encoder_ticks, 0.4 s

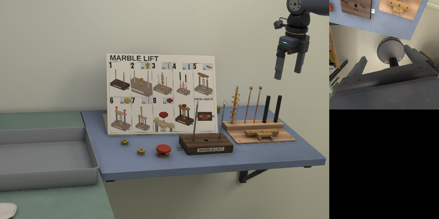R joints -1 20 80 0 80 1, 481 6 328, 0 0 -100, 0 -100 0, 110. Torso joints 531. Base. Camera -286 1417 805, 62 -68 -38, -71 -70 9
2042,2273,2959,2047,2960,2054,110,531,0,0,2048

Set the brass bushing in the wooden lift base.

2041,2274,2958,2048,2960,2055,110,531,22,14,2019
